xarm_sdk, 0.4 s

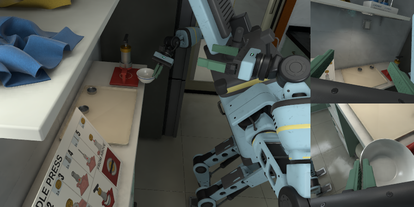R 414 -283 80, 38 62 -69, 92 -34 20, 5. L 275 264 489, 89 -45 -7, -46 -89 -5, 110. Base. Camera 425 894 789, -2 -79 -61, -100 -3 7
right.set_servo_cartesian([413.5, -282.7, 80.1, 163.5, -44.1, 81.6])
right.set_gripper_position(41)
left.set_servo_cartesian([274.6, 264.0, 489.4, -142.9, -85.0, -64.4])
left.set_gripper_position(850)
base.move(0.0, 0.0, 0.0)

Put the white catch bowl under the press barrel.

right.set_servo_cartesian([429.5, -353.5, 70.4, 163.0, -44.3, 90.8])
right.set_gripper_position(0)
left.set_servo_cartesian([274.4, 263.9, 489.7, -142.5, -85.0, -64.7])
base.move(0.0, -0.1, 0.0)
